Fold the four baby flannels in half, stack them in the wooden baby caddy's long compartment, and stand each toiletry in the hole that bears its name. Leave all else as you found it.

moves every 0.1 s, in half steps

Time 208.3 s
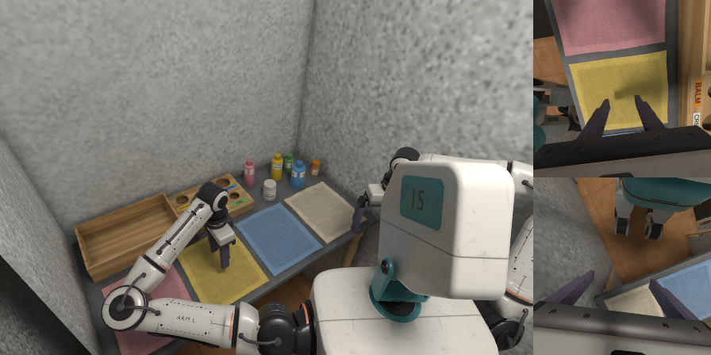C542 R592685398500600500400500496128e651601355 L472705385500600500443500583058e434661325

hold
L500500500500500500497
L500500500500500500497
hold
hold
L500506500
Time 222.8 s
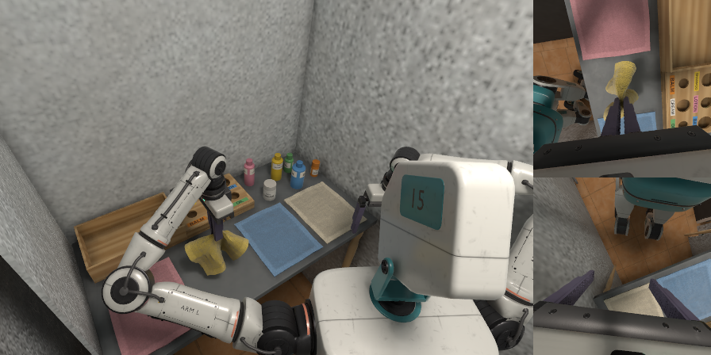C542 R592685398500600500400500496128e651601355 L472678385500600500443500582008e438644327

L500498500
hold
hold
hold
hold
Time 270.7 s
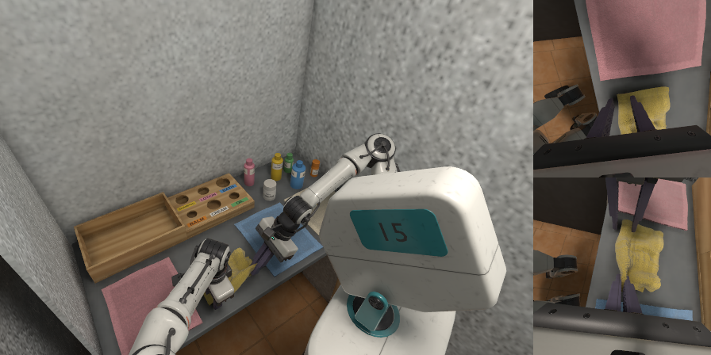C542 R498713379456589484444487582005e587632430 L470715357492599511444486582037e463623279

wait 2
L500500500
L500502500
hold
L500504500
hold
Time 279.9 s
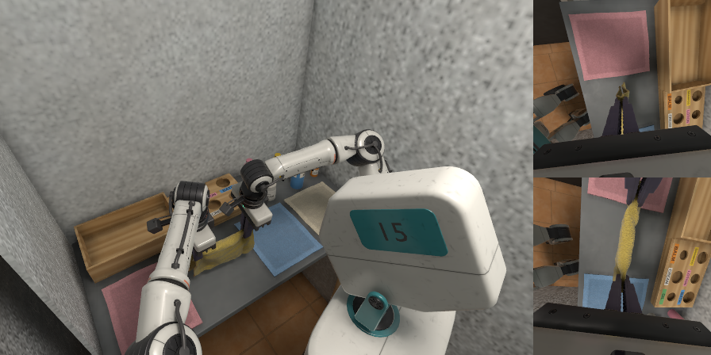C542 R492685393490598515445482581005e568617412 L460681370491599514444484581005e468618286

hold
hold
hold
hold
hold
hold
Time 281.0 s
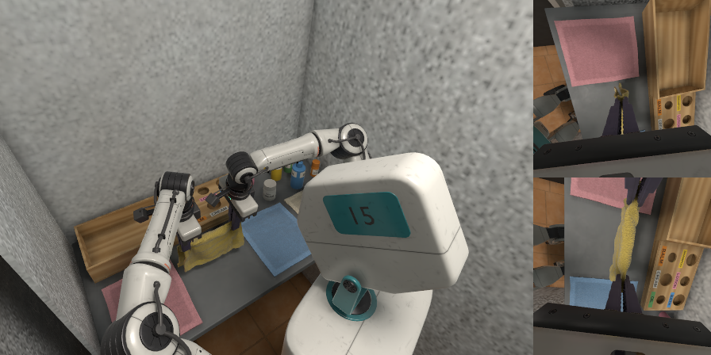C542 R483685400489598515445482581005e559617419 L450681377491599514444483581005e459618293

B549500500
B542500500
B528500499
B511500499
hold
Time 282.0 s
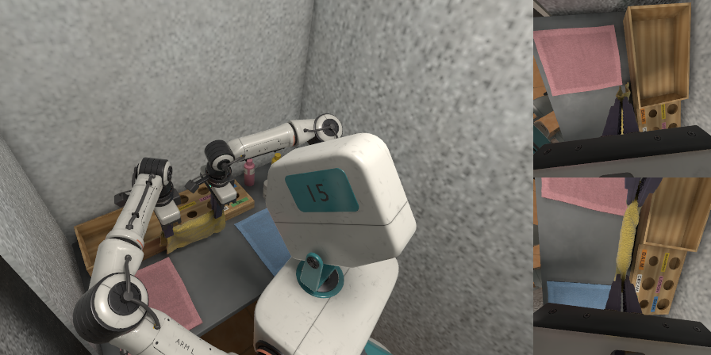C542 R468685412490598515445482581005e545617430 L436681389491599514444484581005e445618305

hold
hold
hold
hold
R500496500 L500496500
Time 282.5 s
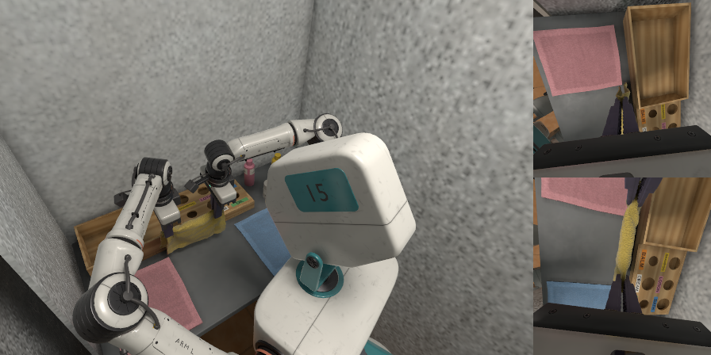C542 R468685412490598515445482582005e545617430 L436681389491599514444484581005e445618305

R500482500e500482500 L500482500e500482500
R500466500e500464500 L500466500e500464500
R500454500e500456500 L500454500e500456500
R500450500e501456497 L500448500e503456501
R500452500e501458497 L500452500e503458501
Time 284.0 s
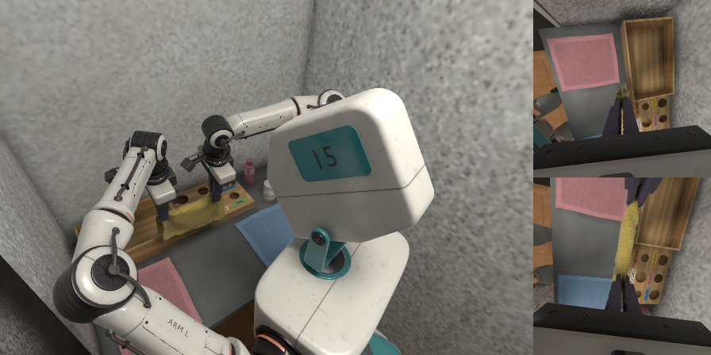C542 R468667412490598515445482582005e545599430 L436663389491599514444484581005e445601305

hold
hold
hold
hold
R494500501 L494500501501500502500
R485500500501500502500 L485500500
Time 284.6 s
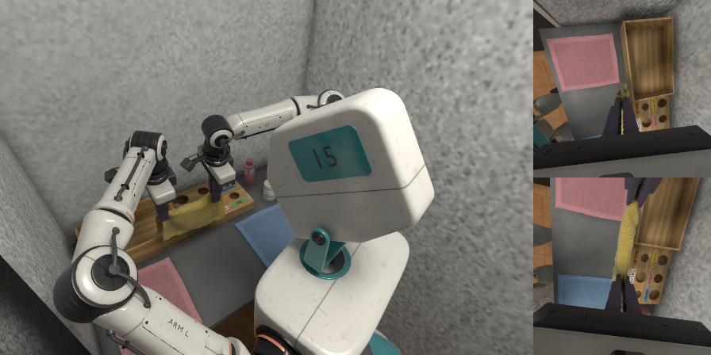C542 R468667412490598514445482582005e544600430 L436663389491599514444483581005e445601305

R470502500502500506500 L470500500502500506500
R457502501505500507500 L459500500505500507500
R447500503506500508500 L449502503506500508500
R440500507504500509500 L441502506507500510500
R437502510507500510500 L439502511507500512500e495504498
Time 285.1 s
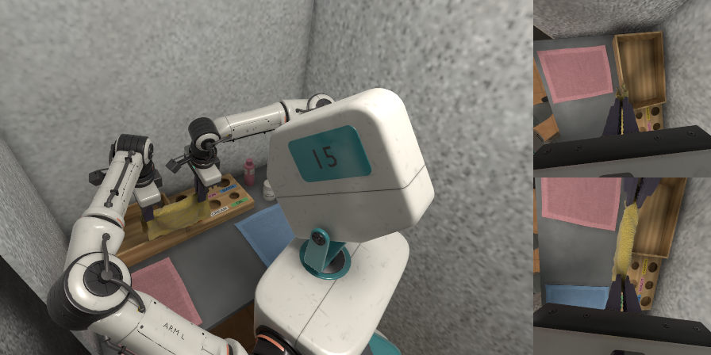C542 R455668413484597518446476581005e537601426 L424664390485597518446477581005e442603303

R438502512507500512500 L440502513507500512500e496504500
R440502513507500512500 L442502512507500512500e494508501
R442504516507500510500 L440504513507500512500e492510501
R440504517509500511500 L442504516509500511500e491512504
R441504519509500511500 L443504518509502511500e491512504
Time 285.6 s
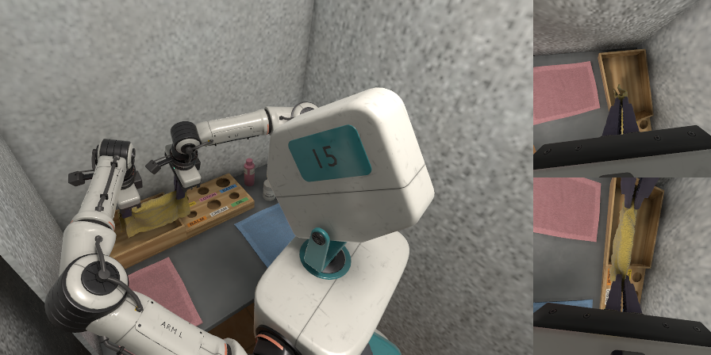C542 R439669417475594524449466579005e528605421 L408665394475594524449466579005e440606304

R442504521509500511500 L443506520509502511500
R443508525509500511500 L445506524509500511500
R445510528509500511500 L447510528509500511500
R446510532511502510500 L451512532511502510500
R450512535511502510500 L454514535511502510500e494518520
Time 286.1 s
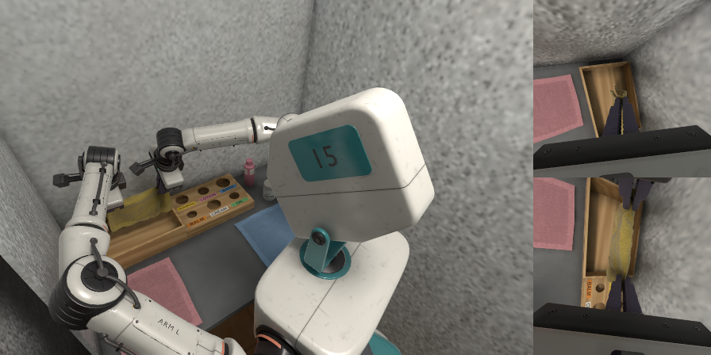C542 R425671423468590531453457577005e519611417 L394667399467589531453456577005e437611307

R455514537511502510500 L454514535511502510500e497514523
R459514535508500509500 L460514535508502509500e496518521
R465512530508500508500 L467512530508500508500
R476508521507502506500 L479510522507500506500
R487504514 L487504514
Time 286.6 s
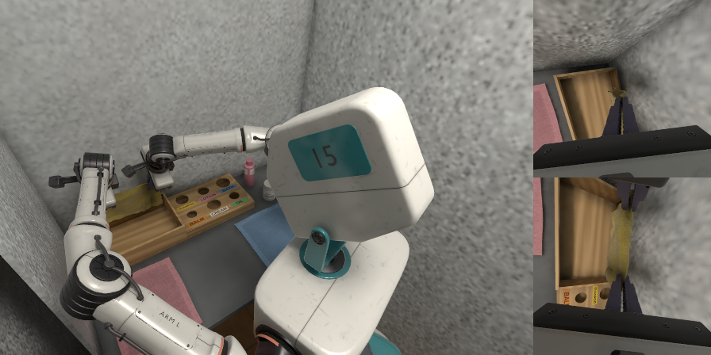C542 R413675432462584538457447573005e514617414 L383671409461584538458447573005e437616313

hold
R499500503501500502500
L500500500
hold
hold
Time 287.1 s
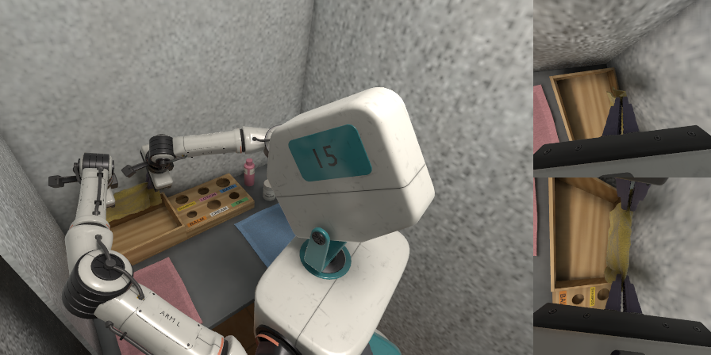C542 R413675433461583539458446573005e514617415 L382671410461583539458446573005e437616314

hold
hold
hold
hold
L500500500
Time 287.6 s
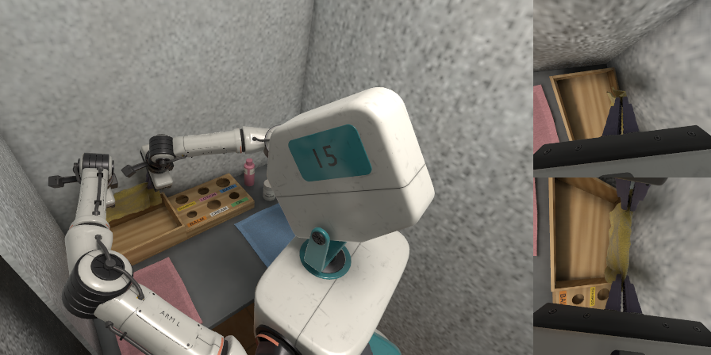C542 R413675433461583539458446573005e514617415 L382671410461583539458446573005e437616314

hold
hold
hold
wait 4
R497504499 L498504501
R496510500 L498510501503500501500
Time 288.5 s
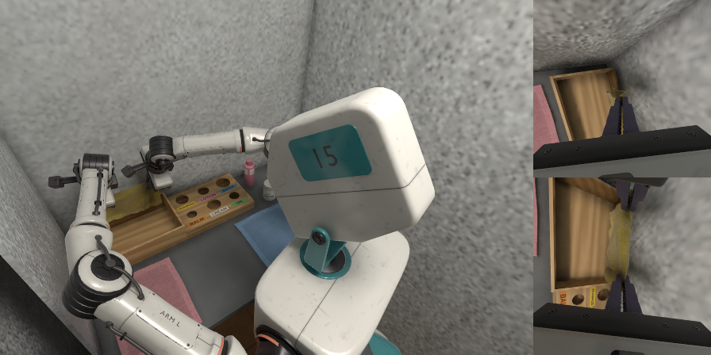C542 R412675433461583539458446573005e514617414 L382671410461583539458446573005e436617314

R494520501 L496522500
R493530499 L493530499
R493538499 L493538499
R496542500 L495542498
R498544496500500500500 L498544496498502501500e496510500
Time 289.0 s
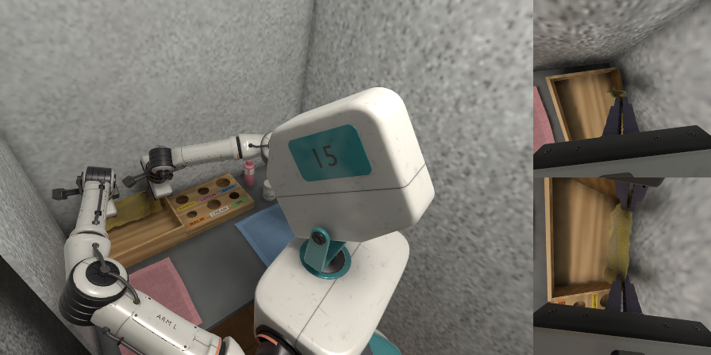C542 R411685433461583539458446573005e512621415 L381681409461583539458446573005e434620313

R502544495497500499500 L503544497497500497500
R507542491494500496500 L506540493494500496500
R510540487491500495500 L508540488491498495500
R512536482491498493500 L512536482491498493500
R516534478488498492500 L516532478490498491500
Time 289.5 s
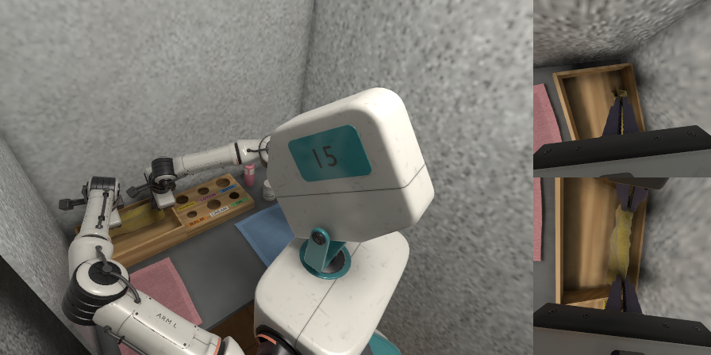C542 R413695430464587534455452576005e511626416 L382691407464587534455452576005e433623314

R519532472487498490500 L518530475488498492500
R520528470487498490500 L519530474485498491500
R520530472487498490500e500508504 L519530474487498490500
R519532474485498491500e500508504 L518530475487498490500
R519532472485498491500 L517530473484498489500e505504511
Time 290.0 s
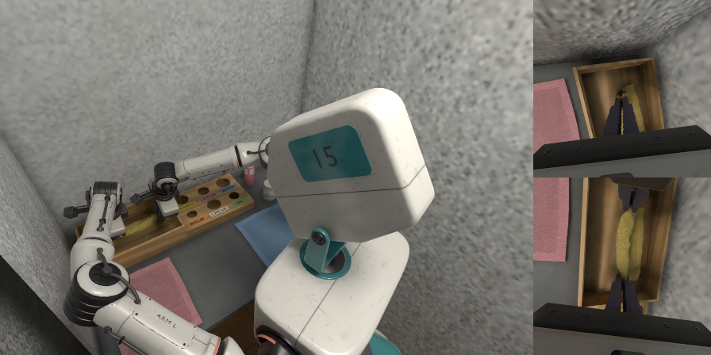C542 R418704421472594521450467580005e511628418 L388701399472594521450467580005e433625315

R519530472485498491500 L518530475484498489500
R518526475487498490500 L515526478488498492500
R514524481490498491500 L514524481490498491500
R509516485491498493500 L509516485491500495500
R507510491 L505510491495500498500
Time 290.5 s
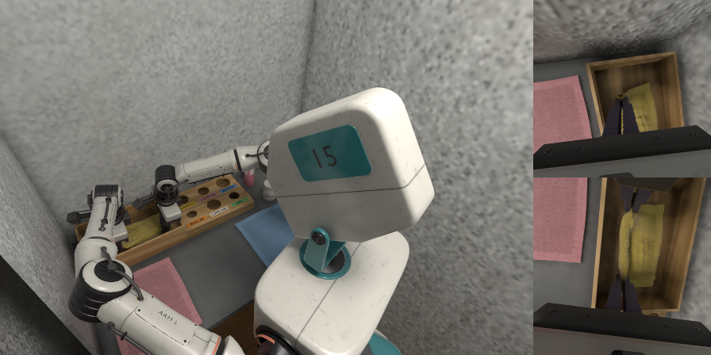C542 R422710416478597511447478582005e510632419 L391706394478597512447478582005e433627317

L503504497
hold
L500500500499500498500
hold
hold
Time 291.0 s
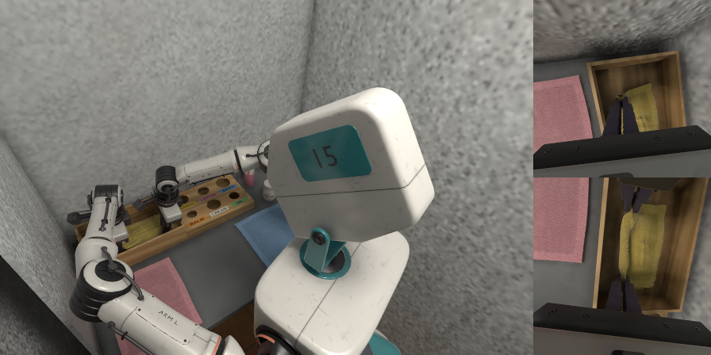C542 R422711416478597511447479582005e510632419 L391707394479597511447479582005e433628317

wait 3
R500500500500500500510 L500500500500500500510
R500500500500500500503 L500500500500500500503
R500500500499500498508 L499500498500500500508
hold
R502500499498500501512 L500500500498500501506
hold
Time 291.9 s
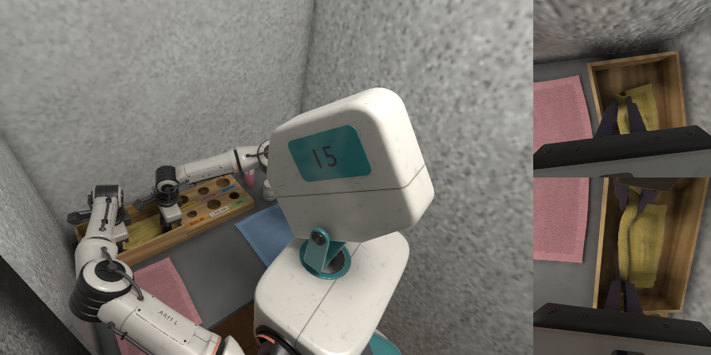C542 R422711416478597510447479582011e510632419 L391707394478597511447479582019e433628317

R500500500500500500519 L502498499500500500506
R499500498
R501494497 L501492497
R505482496 L505482496
R508474492 L506474493
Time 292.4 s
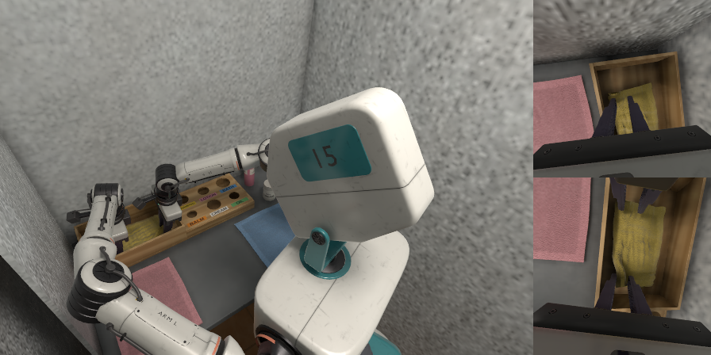C542 R423708415478597511447479582026e511631420 L392704393478597511447479582026e433627316

R507472491 L507472491
R505472491499500498503 L507472491500500500503
R505472491 L505470491
R505470491 L506470493e507478495
R508470494 L507472495
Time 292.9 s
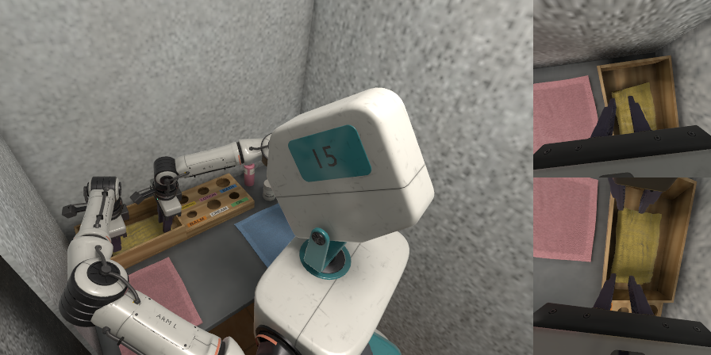C542 R425700413479597510447480582029e512627419 L394696390478597511447479582029e434622313

R509470496 L507474497
R507470497 L508476494
R507470495500500500503 L508474494500500500503
R509470496 L507474497
R510472498 L508478499
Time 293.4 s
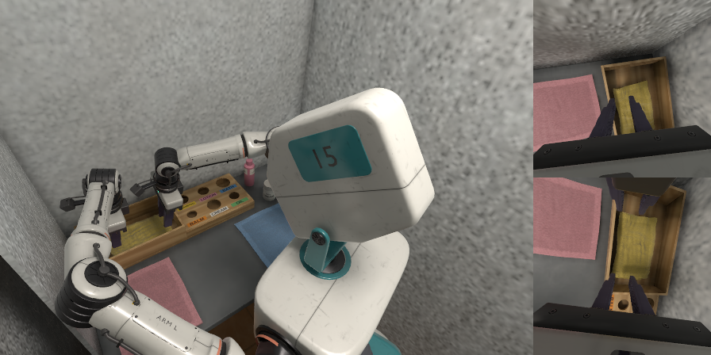C542 R427692412479597510447479582032e515622420 L396689389478597511447478582032e435618311

R510478498 L506482499
R506482498 L504486498
R504488498 L504490498
R503494501500500500503 L503496501499500498503
hold
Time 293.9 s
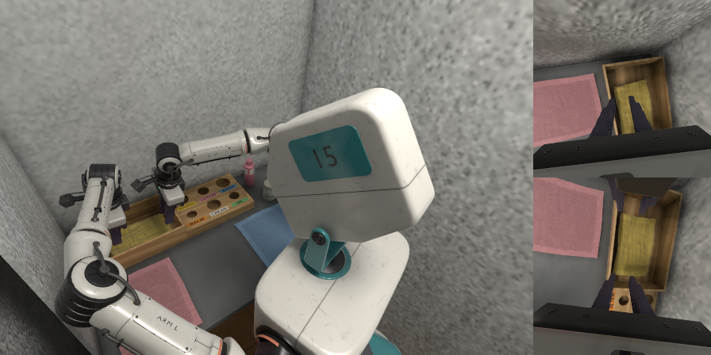C542 R428688411479597510447479582032e516619420 L397686389479597511447479582032e435617311

hold
L500500500
hold
R500500500
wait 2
R501500493498500501500 L501500493498498501500
R504500485498500501505 L504500485496498502505
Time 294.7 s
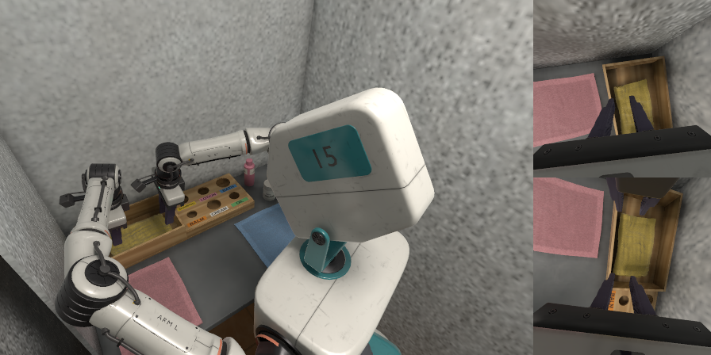C542 R428688411479597510447480582035e516619420 L397686389478597510447480582035e435616311

R508498473496500500500 L508500473496500500500
R511498460491498500511 L511502460494500501511e500484476
R515502450491498500500 L514506452489498500500e501484473
R517502445491500500503 L518506446489498500504e498486470
R517500443489500500500 L517508443488498498500e490500463
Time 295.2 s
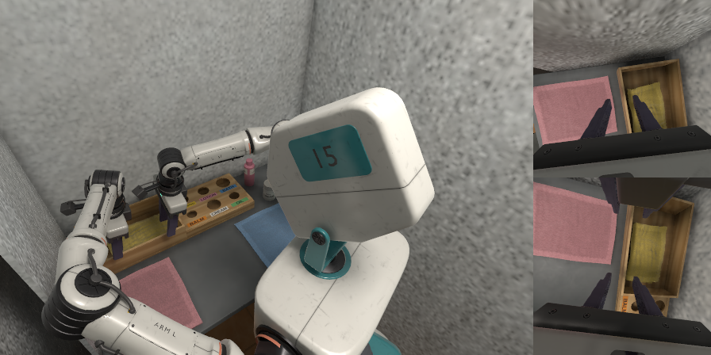C542 R432688399479598503446485583049e517617421 L400687378478597503446485583050e435613304

R517502443489498500500 L516510441488498498500e488506462
R517506443489498500500 L517514443491498500500
R517508443491498500504 L517512445491498500503
R515512443491498500500 L516516445490498498500
R516518445490498498500 L516520445490498498500
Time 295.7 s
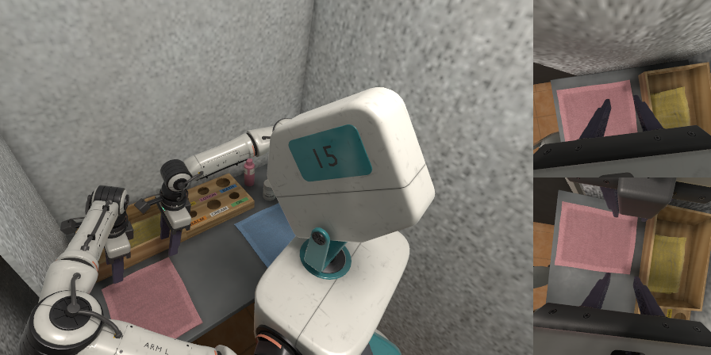C542 R436690385478597495445492583053e518617421 L404690363478597495445492583053e433613293

R514526446492498497500 L514524446491498500500
R515528448493498499500 L515528448493498499503
R513534451493498499500 L513532451492500497500e485528465
R511538456494498501503 L511536456493498499500e484534468
R509546466496500500500e490510491 L509544466
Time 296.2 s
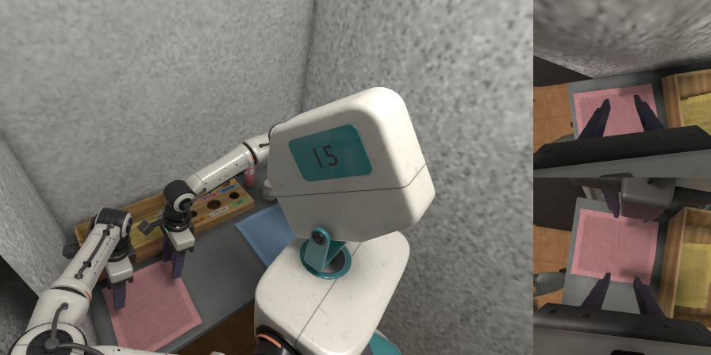C542 R440699370480597487444499583053e515619419 L408699348479597487443499582056e430618284

R509550474 L509548474497500499500
R505550482 L506550484
R503544492 L502546490e489528496
R501532497 L500532496e489528496
R499520498 L502518499e493520499
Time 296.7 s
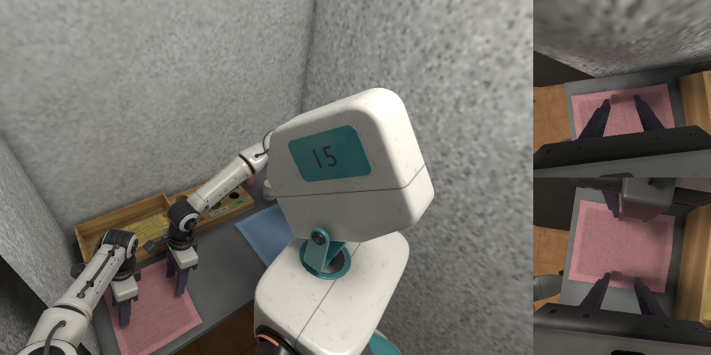C542 R441710366480597487444500583056e512623417 L410710344480597486443500582056e428625281

R500508500 L500508500e496510502
hold
hold
hold
R500504500 L500504500
R500508500 L500508500
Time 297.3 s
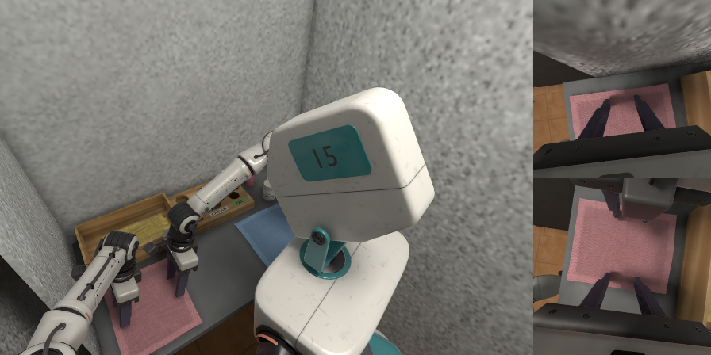C542 R441712365480597487444500583056e512624417 L410712344480597486443500582056e427626281

R500512500 L498512501
R499514498 L498514501
R501512497 L498512501
R502508499500498500500 L500508500
R500504500 L500504500
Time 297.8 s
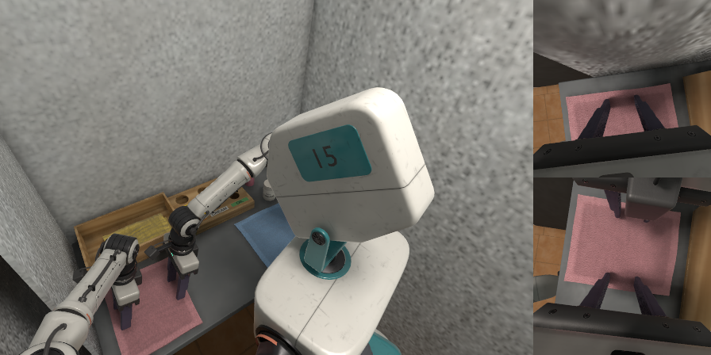C542 R441715365480597486443500582056e511625417 L409715344480597486443500582056e427628282

hold
hold
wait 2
R500502500 L500502500
R500504500 L500504500
R500504500 L500504500
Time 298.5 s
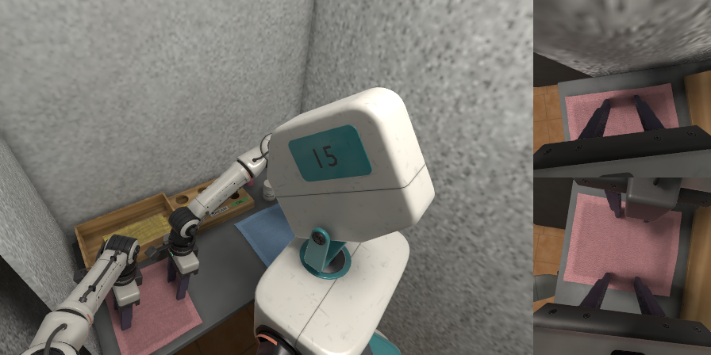C542 R441716365480597486443500582056e511626417 L409716344480597486443500582056e427628282

L500504500
R499504498
L497504499
R497504499
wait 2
R499504498498500501494 L497506499502500499494
hold
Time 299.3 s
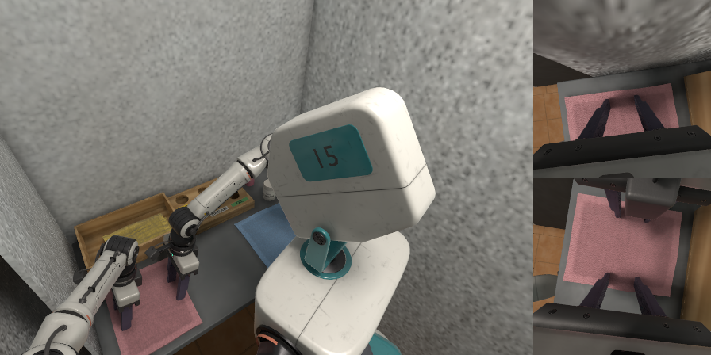C542 R441716365480597486443500582056e511626417 L409716344480597487443500582056e426628281

hold
hold
R498506501
hold
R498504501500500500494 L500504500498500501494
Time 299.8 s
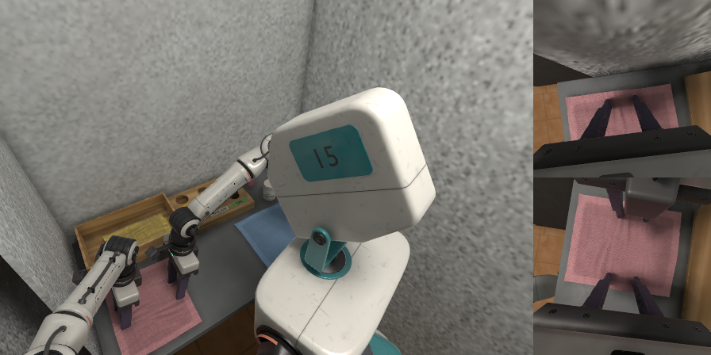C542 R441716365480597486443500582045e511626418 L409716344480597487443500582045e426628281

L500506500
L498506501
hold
R500506500500500500494 L498506501502500499494
hold
